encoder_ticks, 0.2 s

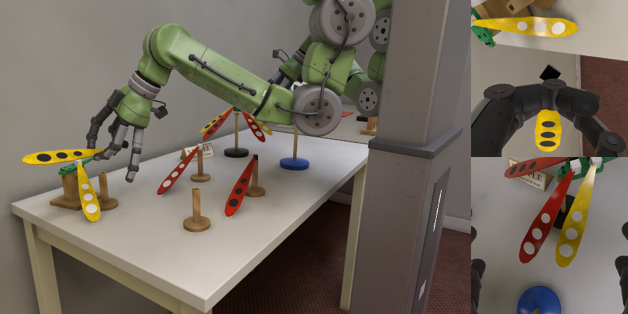R joints 20 -28 25 133 163 128 -163, 405 -189 1018, 52 32 -79, 38 -92 -11, 126, tips 18 -74 147, 18 74 147, -18 74 147, -18 -74 147. L joints 42 -31 32 118 149 101 107, 367 447 965, 43 37 -82, -90 9 -43, 47, tips 18 85 142, 18 22 103, -18 -16 147, -18 16 147. Torso joints 781. Base. Camera -295 793 1162, 63 -72 -29, -75 -66 1
2279,1731,2329,3565,3908,3508,193,126,18,-74,147,18,74,147,-18,74,147,-18,-74,147,2521,1691,2414,3392,3746,3199,3269,47,18,85,142,18,22,103,-18,-16,147,-18,16,147,781,0,0,2048

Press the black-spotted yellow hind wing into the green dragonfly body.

2279,1730,2329,3566,3908,3508,193,126,18,-74,147,18,74,147,-18,74,147,-18,-74,147,2522,1691,2414,3393,3747,3199,3268,46,18,85,142,18,22,103,-18,-5,143,-18,5,143,781,0,0,2048
